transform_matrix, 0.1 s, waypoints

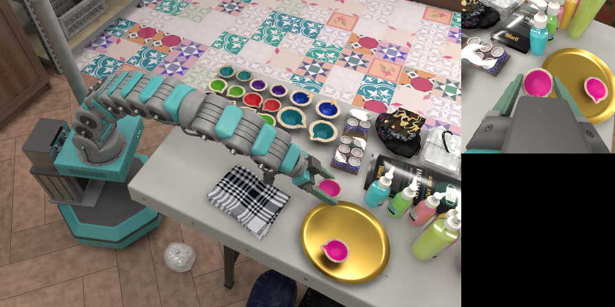R 837 -248 57, 73 4 -68, 7 -100 1, 62. Camera 642 -753 856, -8 59 -80, 99 14 0
matrix: 0.681 0.069 0.729 0.837 0.057 -0.998 0.041 -0.248 0.730 0.013 -0.683 0.057; gripper: 0.062

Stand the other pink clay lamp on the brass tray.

matrix: 0.658 -0.161 0.736 0.865 -0.104 -0.987 -0.124 -0.284 0.746 0.005 -0.666 0.055; gripper: 0.060
